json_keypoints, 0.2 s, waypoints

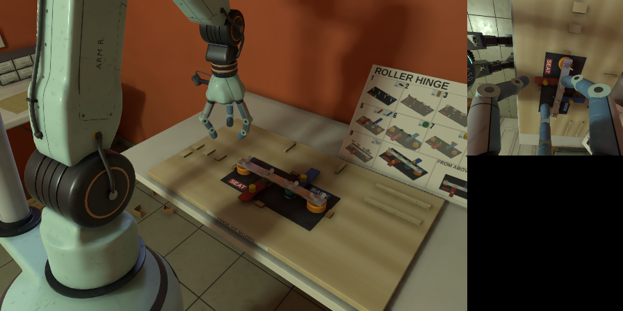R 372 49 207, 0 0 -100, 90 -43 0, 60, tips 0 -38 146, 33 19 146, -33 19 146. Base. Camera -188 -453 650, 62 54 -57, 64 -77 -4
{"arm": {"points": [371.9, 49.6, 326.7, 336.1, 66.4, 206.6, 407.9, 31.8, 206.8], "thumb": [0.0, -38.0, 146.5], "index": [32.7, 18.9, 146.2], "middle": [-32.7, 19.0, 146.5]}, "base": [0.0, 0.0, 0.000]}

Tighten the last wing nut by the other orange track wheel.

{"done": true}
